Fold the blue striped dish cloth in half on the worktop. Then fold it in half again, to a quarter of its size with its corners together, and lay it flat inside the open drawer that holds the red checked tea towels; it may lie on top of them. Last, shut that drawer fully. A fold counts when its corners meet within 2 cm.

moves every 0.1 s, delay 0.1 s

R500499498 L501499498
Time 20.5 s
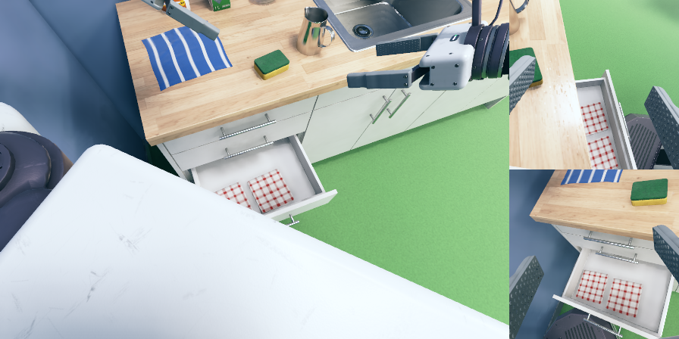C566 R549580335431555547562513577104e631558253 L484581367581559497498498400104e390548318 E525566

L496497503500499500500
L488494512500497501500
L479490522499495501500
L472488531498493501500
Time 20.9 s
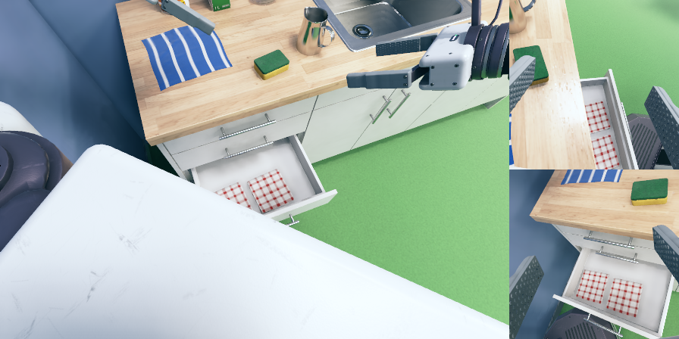C566 R549580334431555546562513577104e631558253 L480579371581559499501497400104e390548319 E525566

L467486536498491502500
R501500499 L465485539499490502500e514483513
L467486538499490502500e517476513
L468487538498491502500e521469516
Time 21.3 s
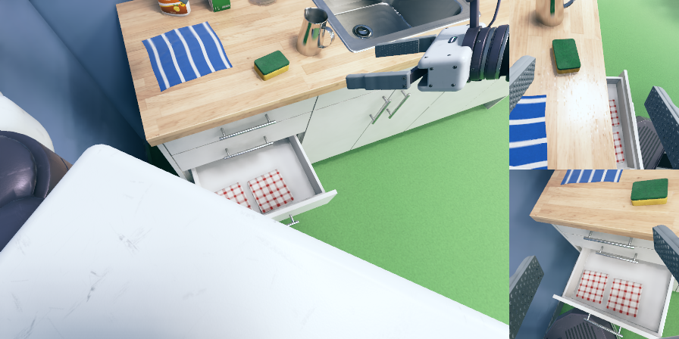C566 R549581335431555546562513577104e631559252 L466575387579560508513495401104e394545322 E525566

L473489533498488503500e519474512
L481490525498485504500e506484502
L488494517497483504500e496495496
L489496514497482504500e493499494
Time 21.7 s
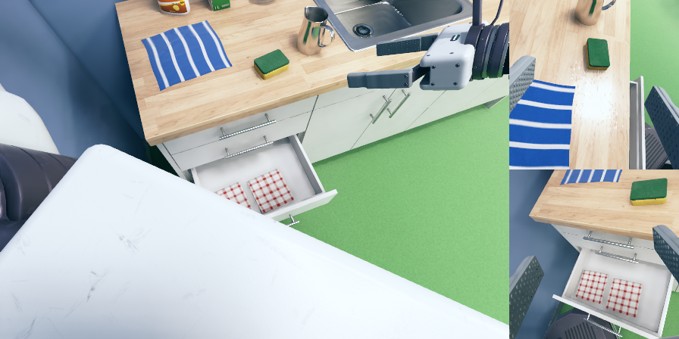C566 R549580334431555546562513577104e631558252 L456570399575564519531491405104e398534325 E525566

L489497512497481504500
L490497513497481504500
R501499499 L492497513497482503500
L492497513497482503500
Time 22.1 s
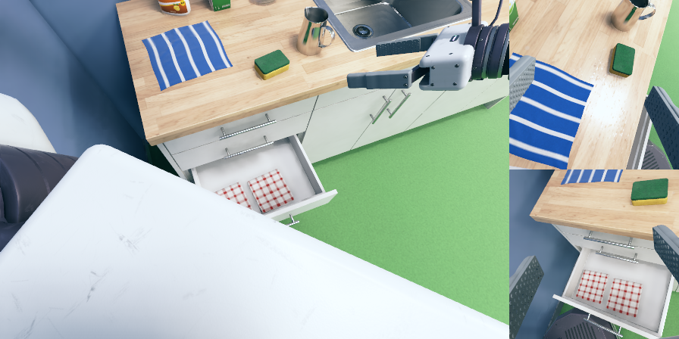C566 R549580335431555546562512577104e631558253 L451569406564569534556489418104e395534323 E525566

L491497512497481503500
L490497511497481504500
L490497511496482504500
L491497511496482503500
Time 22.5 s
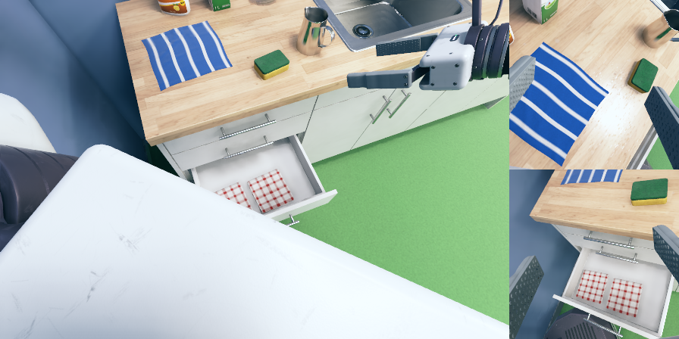C566 R549580334431555546562513577104e631558253 L447568412550573546576488436104e395533323 E525566

L492498511497482503500
L491498510497482504500
L491498509496482504500e514486508
L491497509496482504500e517484509
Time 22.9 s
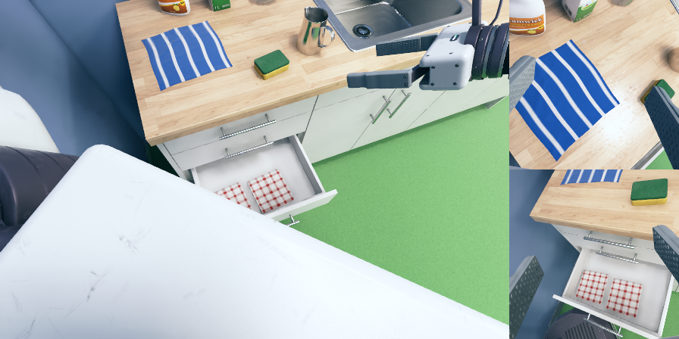C566 R549580334431555546562513577104e631558252 L443568417533578553591489459104e399531325 E525566

L491496509497482504500e519485510
L491498509497482504500e521485511
L490497509497481504500e524482511
L490498509496481503500e528482512
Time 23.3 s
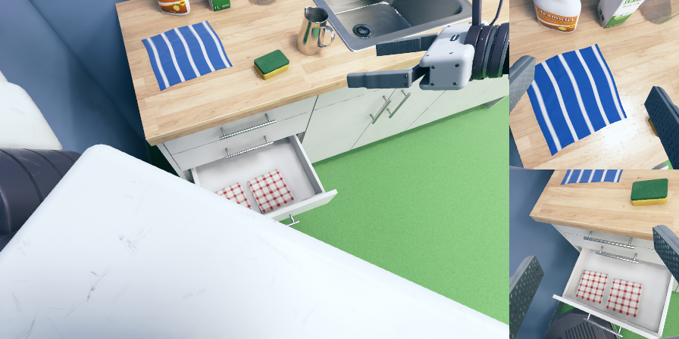C566 R549579334431555546562513577104e631558253 L439567421517582555598492482104e405524329 E525566

L490498508496482503500e531482512
L491497508497482504500e535482513
L492497507497483504500e538485513
L492497505497484503500e539487512
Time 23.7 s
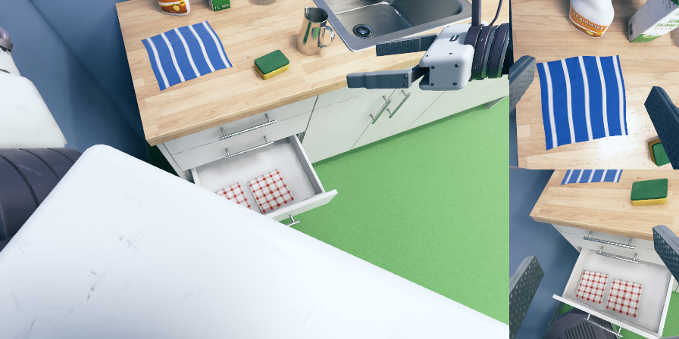C566 R549580334431555546562513577104e631558252 L434567426496586552599497512104e417516333 E525566

L495497503498489503500
L498497500500495502500
L499499498
hold
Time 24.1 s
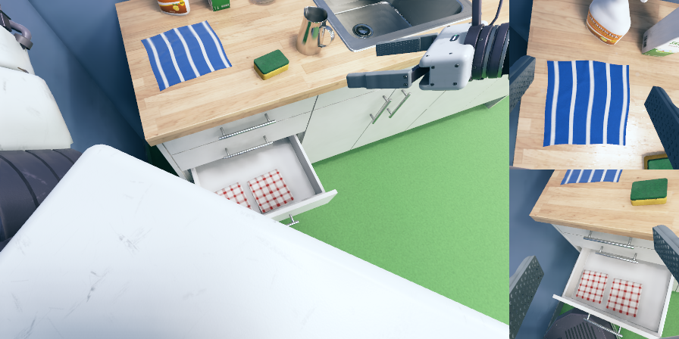C566 R549580334431555546562513577104e631558252 L432566427487586549597500525104e426512335 E525566

L500499498500500500500
hold
E502497
E513479
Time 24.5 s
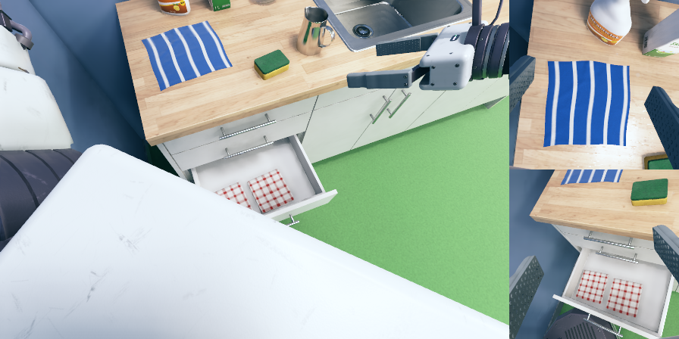C566 R549579334431555547562513577104e631558252 L432566428487587549597500525104e427513336 E525566

E532450
E549423
E557411
E549423
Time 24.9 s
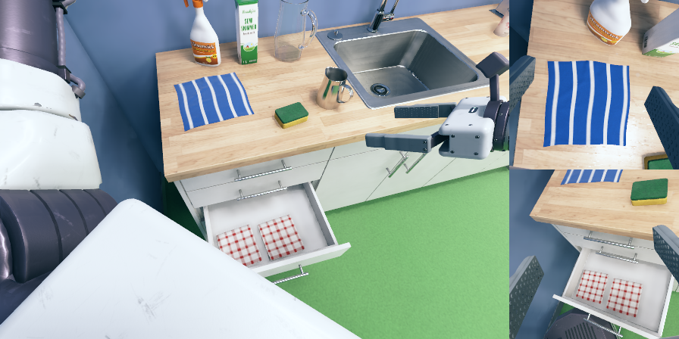C554 R562583324438555555572513568104e632562231 L459570432494587550599500512104e441516341 E532554

E531451
hold
hold
hold
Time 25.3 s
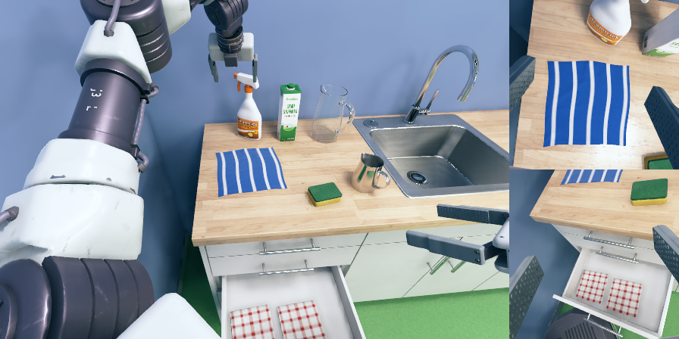C542 R574588312446555563581513558104e631567211 L487575433501587550600500498104e457521346 E540542

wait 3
R500500498
R500502498 L499502497
R500507498e500508501 L499507497e505508501
R500512499e500514502 L500512498e507514500
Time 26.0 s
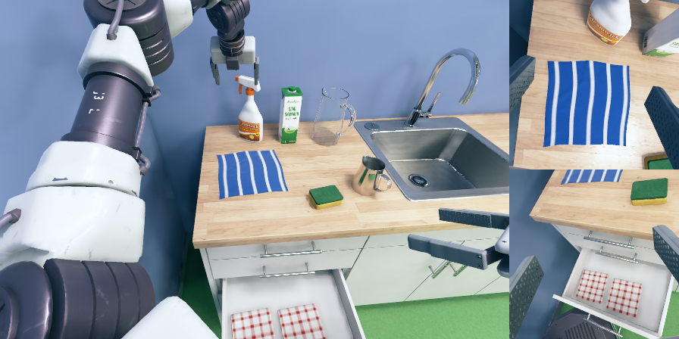C542 R574588311446555563581513558104e631567210 L487575433501586550600500498104e457521346 E540541

R500517499e500519502 L500516498e508519500
R500519499e500522502 L501519498e506522501
R500524498e499524501 L500524497e504525502
R499527498e499526500 L499527497e502526502
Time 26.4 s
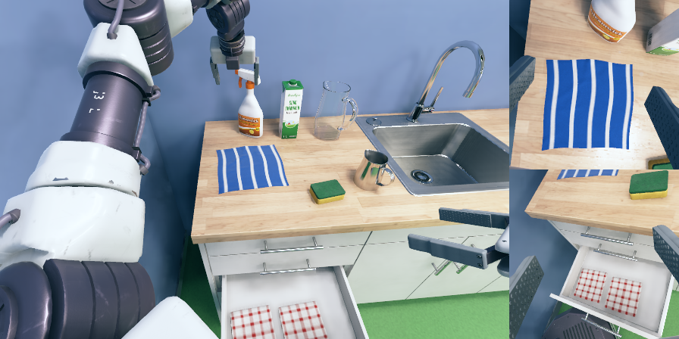C542 R574588312446555563581513558104e631567210 L487575433501587550600500498104e457521346 E540541

R499527498e499527501 L499527498e503526502
R500522498e499523501 L500521498e505523501
R501519499e500520501 L500519498e506521501
R500520499e500521502 L500519497e505522501
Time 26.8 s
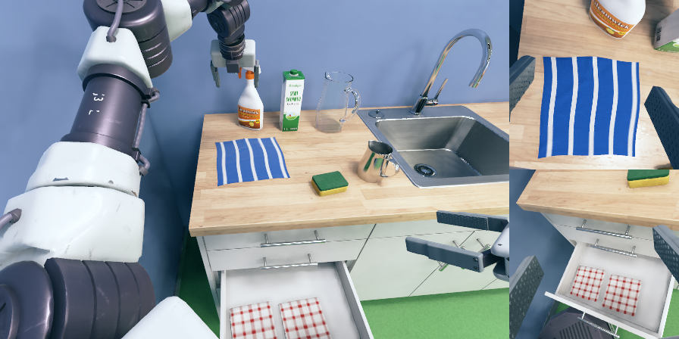C542 R574590311446555563581513558104e631568210 L487577433501587550600500498104e457522346 E540541

R500520498e500522502 L500519497e506522501
R500520498e500522501 L500520498e506522501
R500519498e500521501 L500519498e506522501
R499521499e500522502 L500521497e505523501
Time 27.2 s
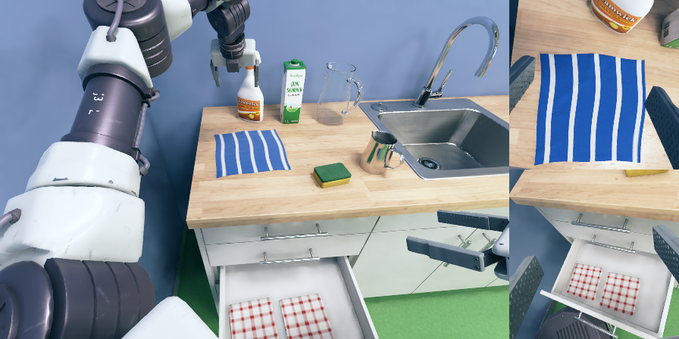C542 R574590311446555563581513558104e631568210 L487576433501586550600500498104e457522346 E540541

R500522499e500523502 L499521497e505523501
R500523499e500524502 L499522498e505524501
R500522498e500524501 L500522498e506524501
R500521498e500523501 L500521498e506523501
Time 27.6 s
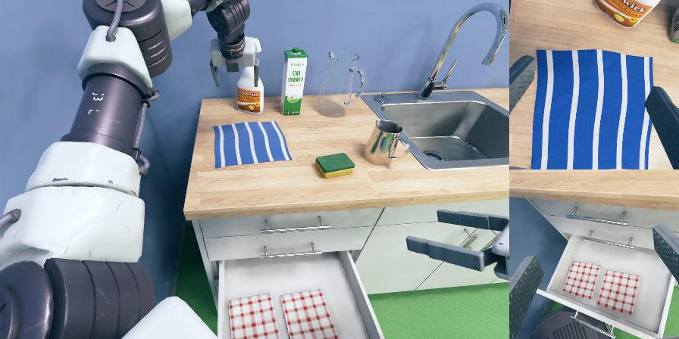C542 R574590312446555563581513558104e631568210 L487576433501587550600500498104e457522346 E540541

R500522498e500524501 L500522498e505524501
R500523499e499524501 L500522498e505525501
R499523499e499524502 L500523498e505525501
R500521499e500523502 L500521498e505523501
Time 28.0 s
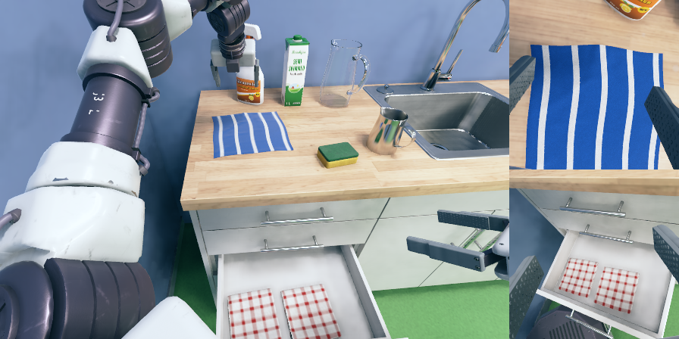C542 R574590312446555563581513558104e631568210 L487576433501587550600500498104e457522346 E540541

R500521498e500523501 L500521498e505523501
R500521498e500523501 L500520497e505523501
R500521499e500522501 L500520498e505523501
R500518499e500520502 L500517498e506520500
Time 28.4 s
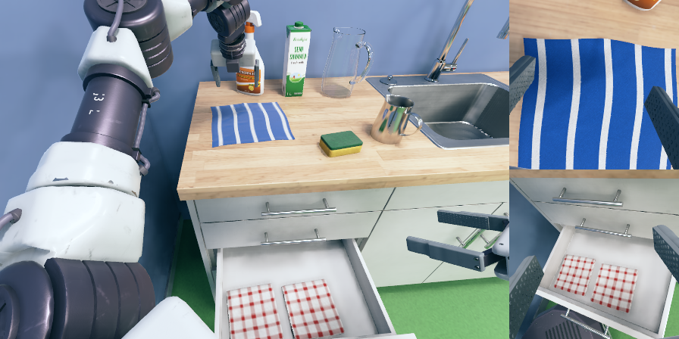C542 R574590312446555563581513558104e631568210 L487576433501587550600500498104e457522346 E540541

R500514499e500518502 L500514498e508518500
R499509498e500513502 L500509498e507513500
L500504498e506507501
hold
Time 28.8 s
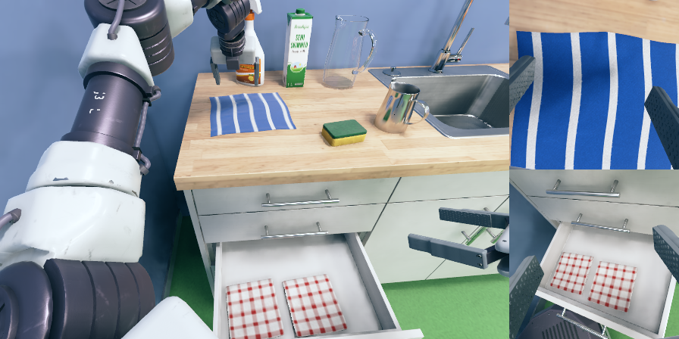C542 R575588312446555563581513558104e631567211 L487575433501587550600500498104e458521346 E540541

R500500499
hold
hold
L504502490499504500500
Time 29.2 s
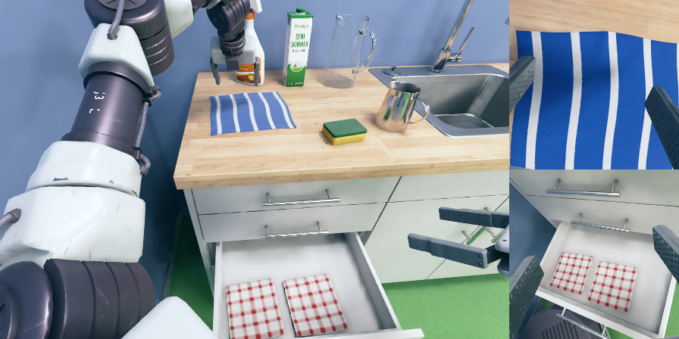C542 R574588312446555563581513558104e631567211 L487575433501587550600500498104e458521346 E540541

L509504481497508501500e492496497
L513506473495511501500e492492496
L516507468494514501500e490494496
L517509467494515501500e490499498
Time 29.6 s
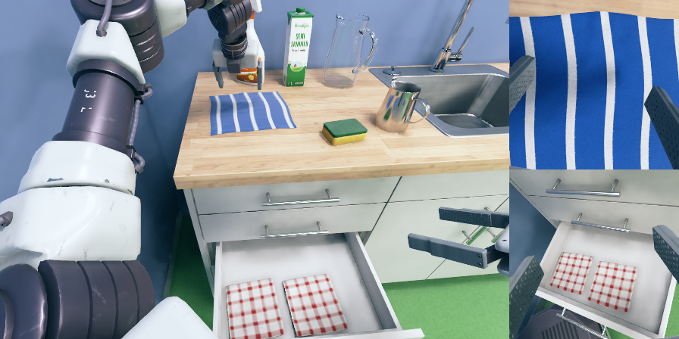C542 R574588312446555563581513558104e631567211 L490576428504588548600501490104e454519345 E540541

L516510469494515501500e493499498
L514513473494512501500e497499499
L511515478496509500500e497502501
L506517486498505500500
